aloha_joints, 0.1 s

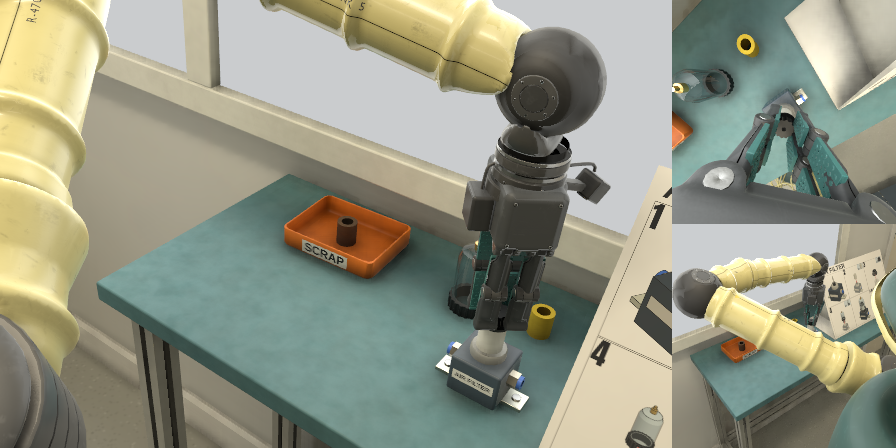R joints 114 -7 -93 130 68 -79 148, 330 -617 911, 0 0 -100, -100 -1 0, 19. Torso joints 460. Camera -217 -425 1353, 84 -4 -54, -2 -100 5
[1.989, -0.125, -1.615, 2.267, 1.191, -1.381, 2.590, 0.17, 0.460]

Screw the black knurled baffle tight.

[1.983, -0.125, -1.617, 2.265, 1.182, -1.387, 2.610, 0.30, 0.460]
